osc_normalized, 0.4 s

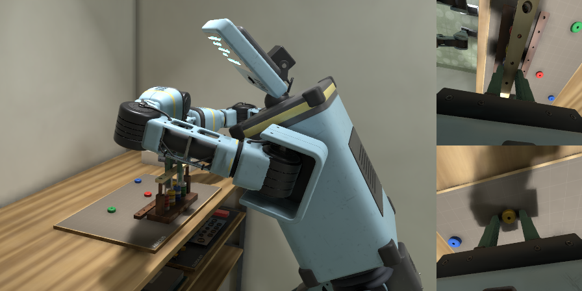R 533 -191 31, 0 0 -100, -100 1 0, 38. L 441 -2 152, 1 -1 -100, 100 -1 1, 23. Base. Camera -96 1140 573, 32 -91 -26, -94 -34 5

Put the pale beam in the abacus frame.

[-0.001, 0.002, -0.009, 0.000, 0.000, 0.000, 0.31, 0.006, -0.004, -0.197, 0.000, 0.000, 0.000, 1.00, 0.000, 0.000, 0.000]
